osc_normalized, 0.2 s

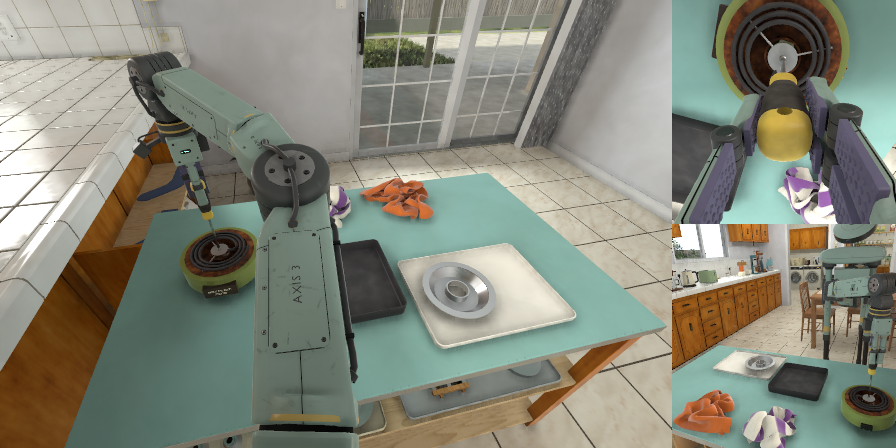R 880 40 254, 0 -1 -100, 99 15 0, 31. Base. Head -22 40. Camera 234 -32 642, 71 -29 -64, -37 -93 0

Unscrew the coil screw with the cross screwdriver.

[0.000, 0.005, 0.000, 0.001, -0.001, 0.670, 1.00, 0.000, 0.000, 0.000, 0.000, 0.000]
